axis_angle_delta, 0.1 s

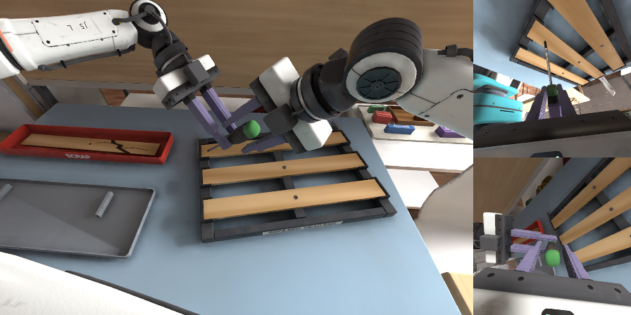R 446 102 217, 24 63 -74, -26 -69 -67, 55. L 452 124 196, -24 -66 -71, 94 -34 0, 27. Base. Head 16 48. Camera 145 22 499, 64 18 -75, 27 -96 0

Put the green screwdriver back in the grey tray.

right position: 0.0 0.0 0.0
left position: 0.1 0.0 0.1; rotation: -0.54 -0.82 0.21 0.1; gripper: 0.0
base: 0.0 0.0 0.0
